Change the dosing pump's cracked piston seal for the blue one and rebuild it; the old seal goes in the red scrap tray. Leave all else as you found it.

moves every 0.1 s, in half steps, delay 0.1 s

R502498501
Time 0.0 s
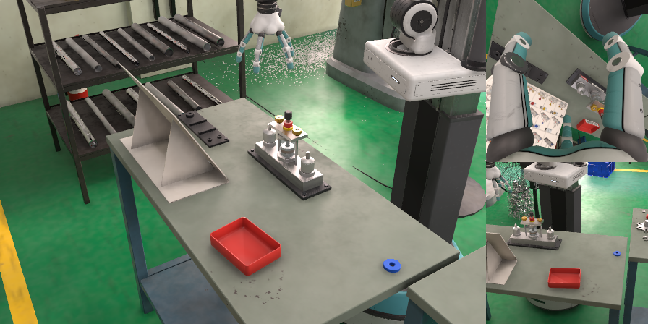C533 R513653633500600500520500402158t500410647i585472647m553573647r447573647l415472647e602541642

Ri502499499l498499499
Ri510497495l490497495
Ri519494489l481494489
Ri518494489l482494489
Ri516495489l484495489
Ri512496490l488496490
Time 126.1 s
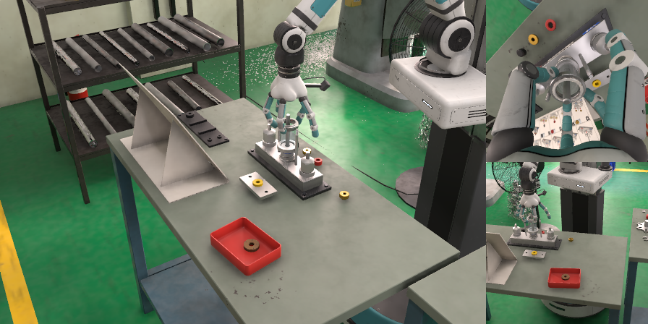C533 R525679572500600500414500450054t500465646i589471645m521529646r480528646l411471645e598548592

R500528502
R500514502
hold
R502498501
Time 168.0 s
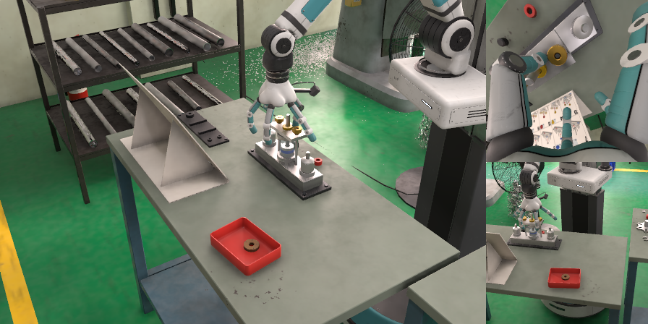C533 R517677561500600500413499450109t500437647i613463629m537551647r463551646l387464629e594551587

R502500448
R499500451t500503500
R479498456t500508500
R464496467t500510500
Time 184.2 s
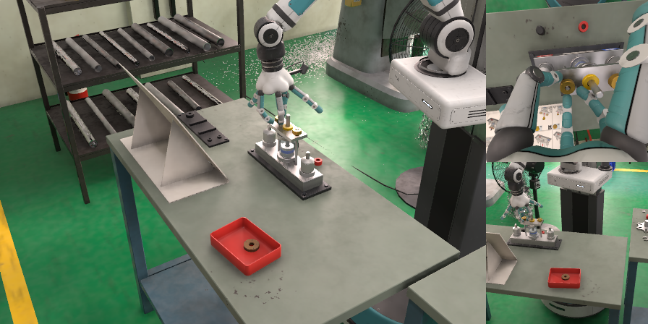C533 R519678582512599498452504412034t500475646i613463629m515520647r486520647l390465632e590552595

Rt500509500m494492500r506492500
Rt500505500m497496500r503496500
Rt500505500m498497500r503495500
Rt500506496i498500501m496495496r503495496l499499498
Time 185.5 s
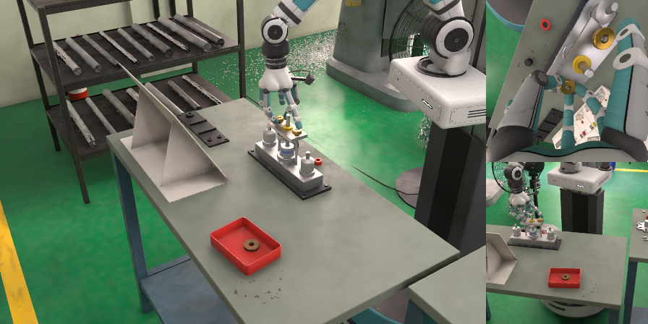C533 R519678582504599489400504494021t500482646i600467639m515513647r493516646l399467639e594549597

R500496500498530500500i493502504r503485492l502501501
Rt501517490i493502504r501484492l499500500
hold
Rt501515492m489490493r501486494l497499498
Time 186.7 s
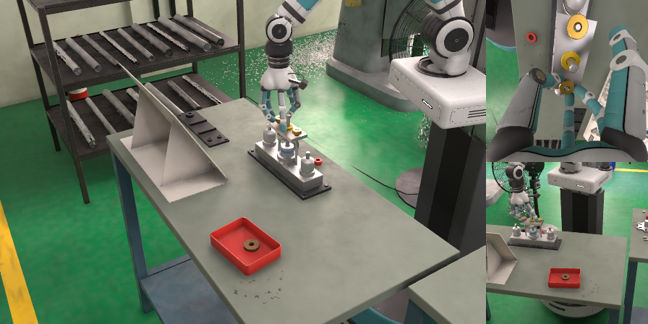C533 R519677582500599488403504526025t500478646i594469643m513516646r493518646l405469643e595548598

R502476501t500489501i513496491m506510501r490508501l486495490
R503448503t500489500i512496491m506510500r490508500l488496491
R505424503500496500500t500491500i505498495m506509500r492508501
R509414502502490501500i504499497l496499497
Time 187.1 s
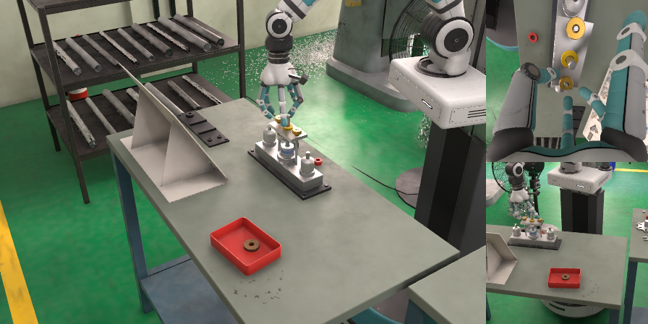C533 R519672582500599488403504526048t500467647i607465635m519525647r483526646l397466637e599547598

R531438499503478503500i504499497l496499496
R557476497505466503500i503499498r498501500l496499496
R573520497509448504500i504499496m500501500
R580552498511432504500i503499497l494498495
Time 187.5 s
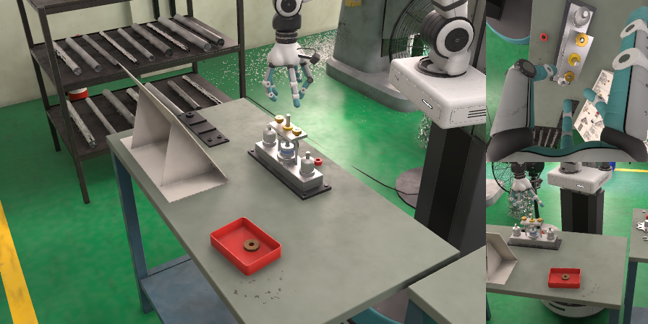C533 R526660581500600490401501510061t500461646i610464632m523531646r478531647l393465634e610542599

R573574497511428504500i504499496
R563586498509434502500i503499497
R551594500506454501500i504499496
R541598501504478501500
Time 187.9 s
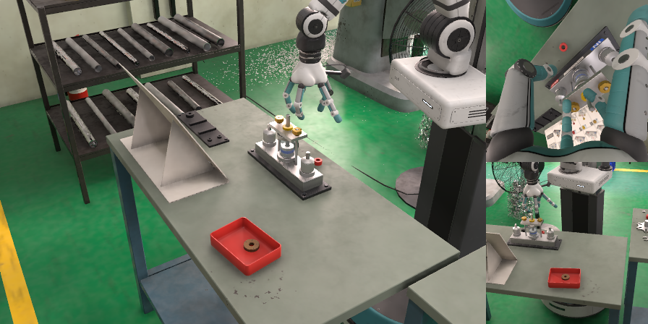C533 R541675581500600498408499460062t500461646i610464632m523531647r477531647l389464631e612541597

R531600501502492500500
R523602501l498499498
R515588501
R509566502
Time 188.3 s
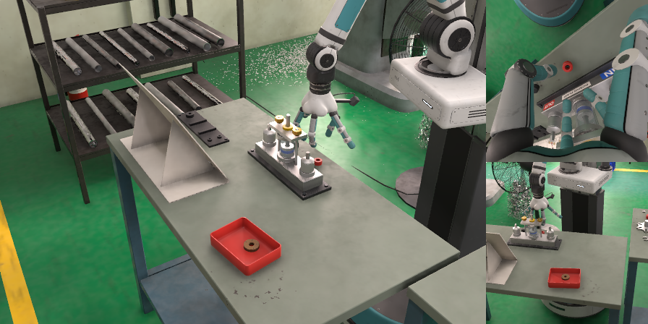C533 R548697580501600500413501450062t500461646i610464632m523531647r477531647l389464631e598547593

R505536503
hold
hold
hold
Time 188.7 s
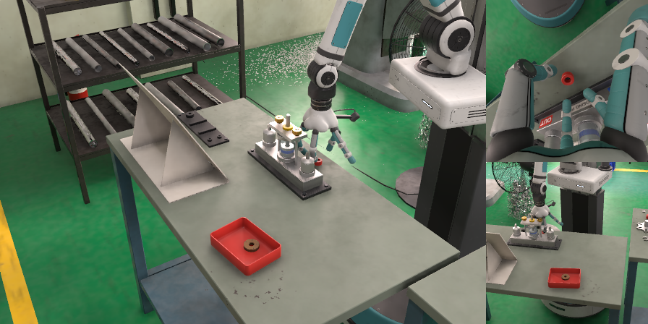C533 R549707580500600500413501450062t500461646i610464632m523531647r477531647l387463629e591552591

R500516502i502499497m500499500r501499500
R498532500t500504500m498496500r503496500
R498534500t500507500m495494500r505494500
R500526500t500510500m494492500r506492500
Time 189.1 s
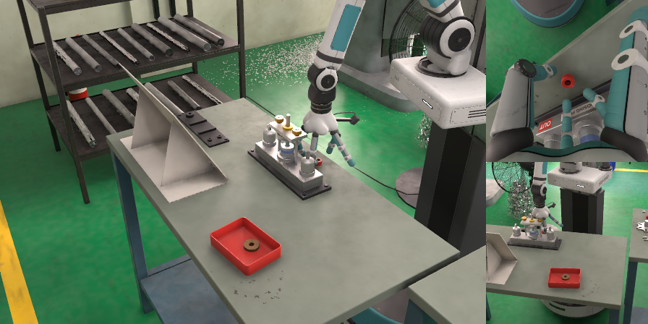C533 R549711580501600500413501450060t500461646i609465632m523531647r478530647l387463629e588554590

R502514501t500511500m493491500r507491500
Rt500511500m493490500r507490500
Rt500512500m493490500r507490500
Rt500512500m493490500r507490500
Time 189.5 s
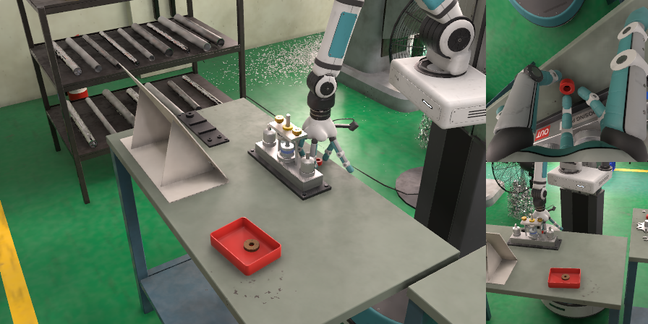C533 R549714580500600500413501450036t500474646i609465633m516521647r485521647l387463629e584557589

Rt500502499i504499496m498497499r502497499l501500501
Rt500505497i502499498m496495497r504495497l503501502
Rt500509494i499500501m495493494r505493494l506502505
Ri496501504m495494496l506502505
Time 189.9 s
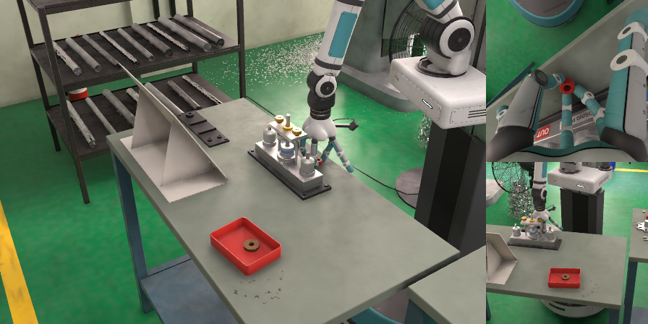C533 R549714580500600500413500450023t500480646i608465633m511515647r489515647l388463630e584557589

Ri495502504m495494496l506502505
Ri494502504r504494497l506502505
R500500502i494502504l506502505
Ri494502504m496494497l506502504
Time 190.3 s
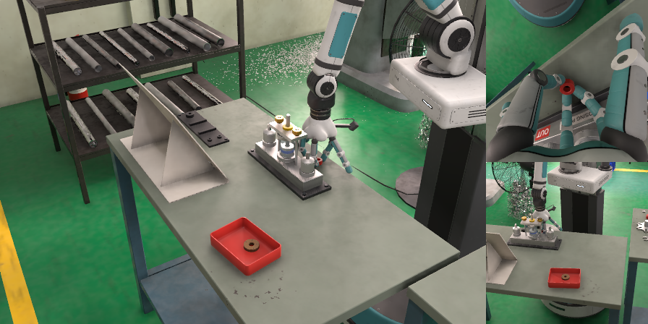C533 R549714580500600500413500450021t500481646i603467637m511514646r489514646l395466636e584557589

Ri493502504l506502504
Rl506502504
Ri495502503l506502504
Ri495502502l505502503
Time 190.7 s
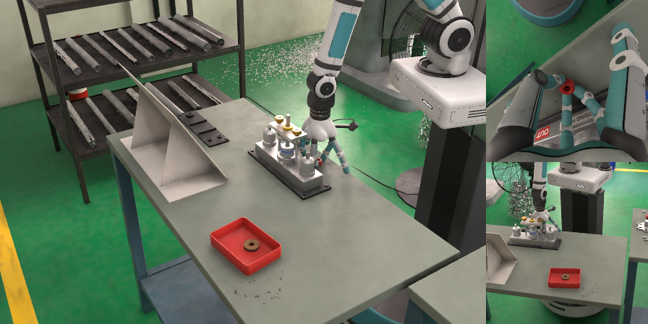C533 R549715580500600500413500450021t500481646i596469642m511515646r489515646l402468641e584557589

R502486501t500508496m496495497r504494497
R502462501t500507497i497501501m497495498
R500436502t500506497i498501501m497496498r503495498l502501501
R496414501
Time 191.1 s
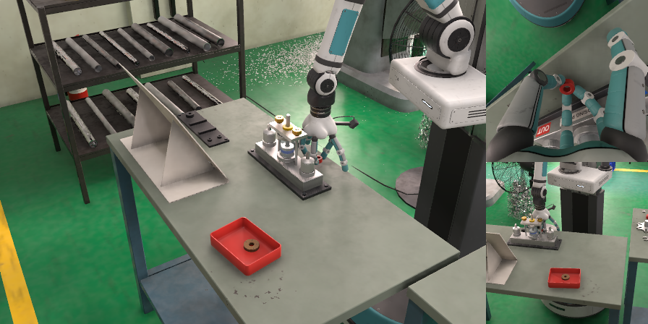C533 R549711580500600500413500450021t500481646i590471644m511515646r489515646l407470644e587554590

R492404500i499500501m497496498r503496498
R487402497t500505498m498496498
R478406495i501499500
R470408493i501499499r502496498
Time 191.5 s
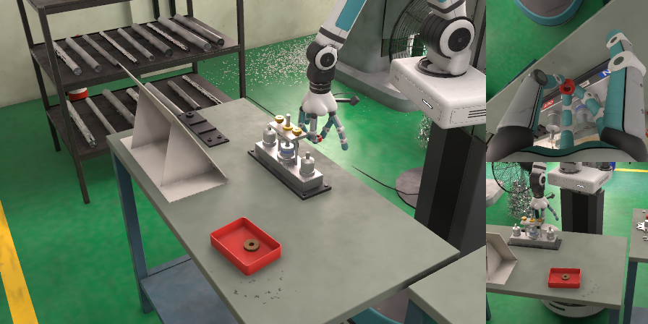C533 R547691579500600500413500450021t500481646i590471645m511515647r489515647l408470644e603545594

R460412489i502499499l500500499
R453416484
R443426483
R433442479
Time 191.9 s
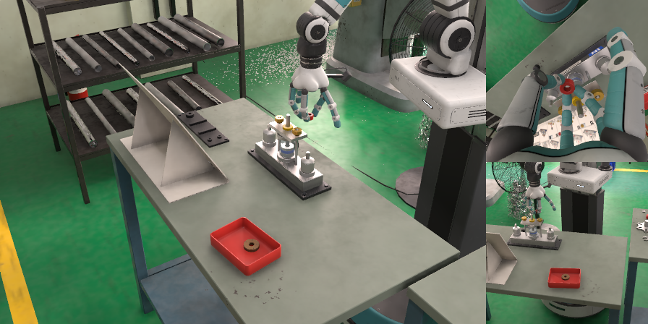C533 R538672577500600500413500450021t500481646i591470644m511515647r489515647l409471644e612542596

R438468482
R456496488i501500499m498497498l499499500
R476510493
hold
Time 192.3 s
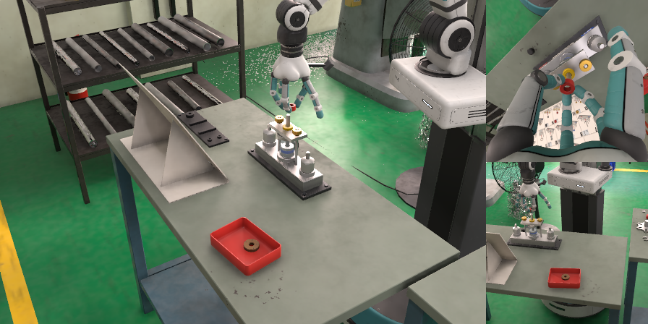C533 R526664572501600500413501450021t500481646i592470644m511515647r489515647l408470643e606544594

R500498502499500502500
hold
Rl499500500
R502504501t500508496m496495497r503494496
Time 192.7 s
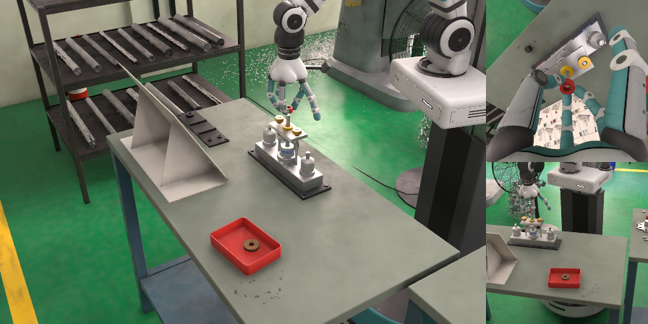C533 R524665572500600500413500450022t500481646i593470643m511515646r489515647l407469643e605544594

R502512501t500509495i499501501m495494497r504493496l502501501
R503518503t500510495i498501501m495494496r504492496l502501501
R501520504i497501502
R500526502m496493496l502501501
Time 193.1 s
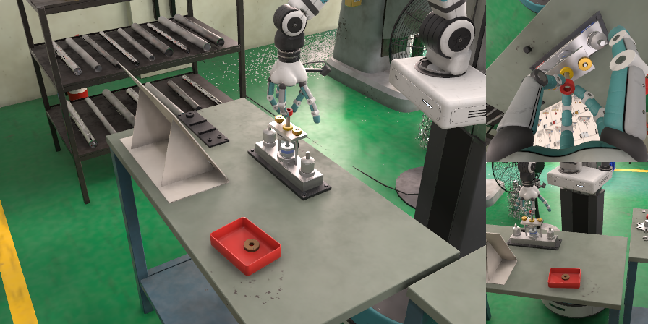C533 R524668572500600500413500450021t500481646i592470644m511515646r489515646l408470644e604545593

R502532501
R502532501
R503526503
R503516503
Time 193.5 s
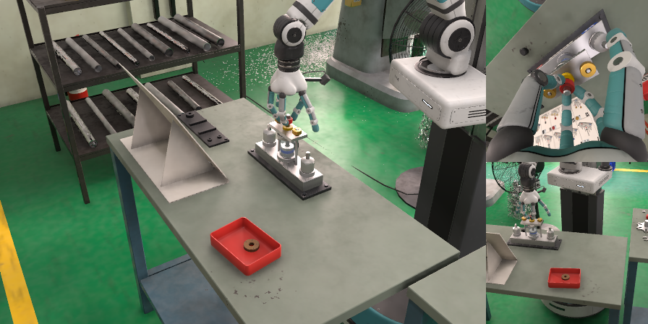C533 R524675572500600500413500450021t500481646i590471645m511515646r489514647l410471645e600547592

hold
hold
R500500502500498500500t500507497m497495498r504495497l501500500
Rt500502499m499498499r501498499
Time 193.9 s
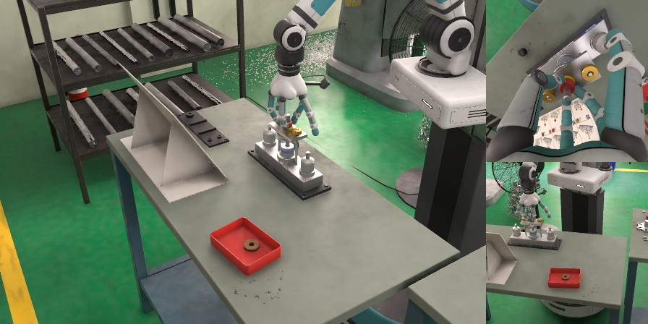C533 R524677572500600500413500450021t500481646i590471645m511515646r489514647l410471645e599547592

Rt500499500m500501500r499500500l499500500
Rm500501500r499501500l499500500
Rt500499500m501501500
Rm501501500r499501500
Rt500497500m502503500r498503500
R502494501t500493500i508498496m504505500r496506500l493498496
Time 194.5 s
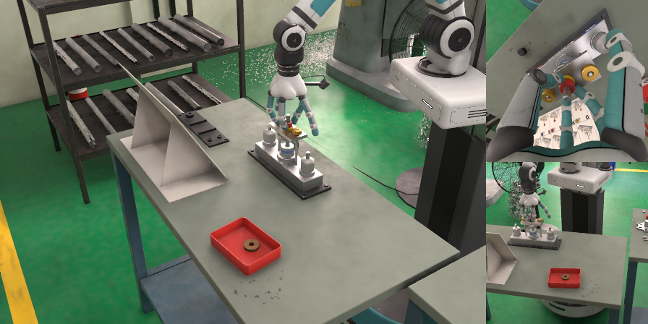C533 R524677572500600500414500450024t500479646i590471645m512516646r488516647l410471645e599547592

R502470501t500490500i513496492m506508500r494509500l487496492
R503442503500502500500t500488500i514495491m507510500r493510500l487496492
R505424511t500489500i513496491m507510500r493510500l487496491
R507424521t500493500i511496491l489496491
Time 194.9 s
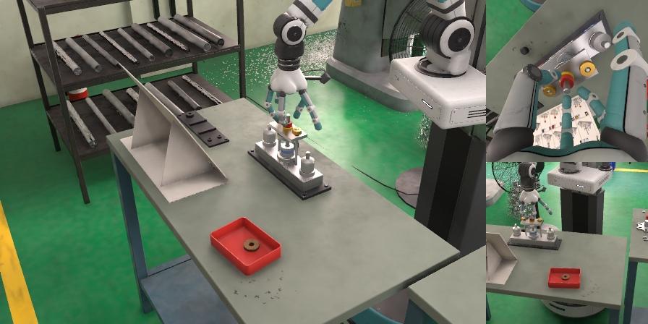C533 R524671572500600500413500450042t500470646i600468639m517523646r483523647l400468639e602545593

R513454548t500497500i508497493l491497493
R520494575i505498495l494498495
R524530587i503499497
R524554585
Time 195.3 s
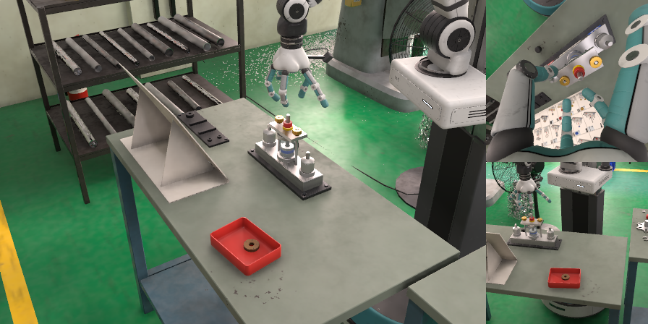C533 R527662582500600500413500450058t500463647i611464631m522530646r478530647l388464630e610542597

R522572577
R519582565
R517590554
R515596546
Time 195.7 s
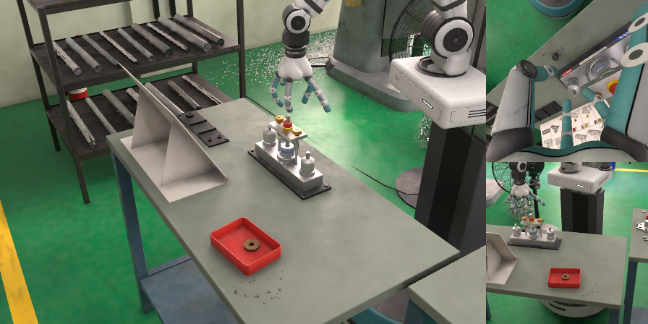C533 R532676598500600500413500450058t500463647i612463629m522530646r478530647l387464629e605544601

R510600535
R508598525
R505582513
R503560505
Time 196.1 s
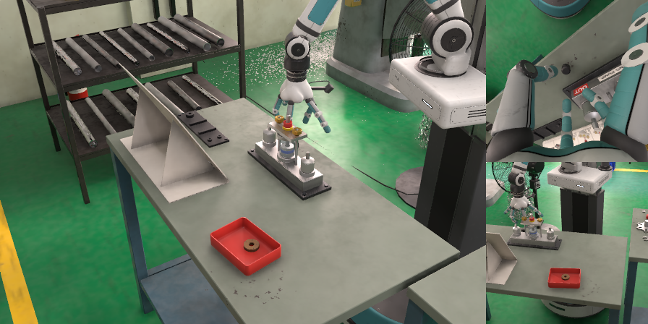C533 R534698606501600500413500450058t500463647i612463629m522530646r478530647l387464629e590551604

R503532503
hold
hold
hold
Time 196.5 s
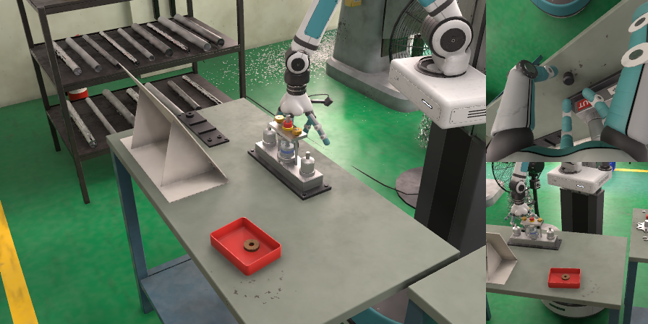C533 R534707607500600500413500450058t500463647i612463629m522530646r478530647l387464629e584556605

R502516500t500502500m499499500r501499500
R501532498t500505500m497496500r503496500
R500534498t500508500m495493500r505493500
R500526500t500510500m494491500r507491500
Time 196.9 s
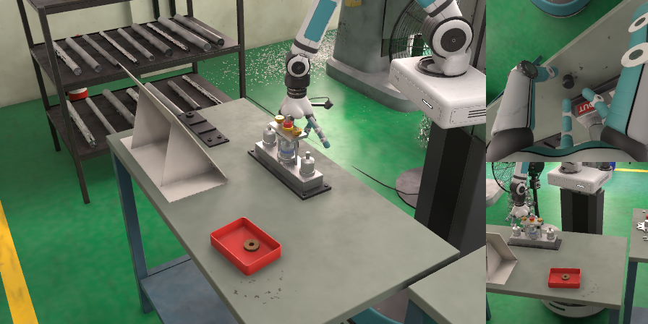C533 R534711606500600500413500450055t500465647i612463629m521529646r479529647l387464629e581558604

R502514501t500511500m493491500r507490500
Rt500512500m493490500r508490500
Rt500512500m493490500r507490500
Rt500502499m498498499r502498499
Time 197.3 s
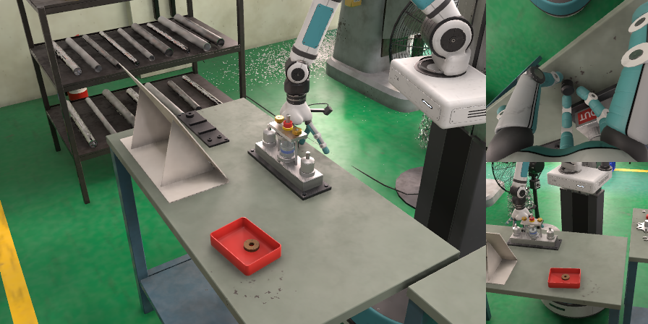C533 R534714606500600500413500450031t500477647i612463629m514519647r486519647l387464629e579560605

Rt500506497i498501502m496495497r504495497l502500502
Rt500509495i496501504m495493495r505493495l505501504
Ri494502505m495492496l507502506
Ri494502505l506502505
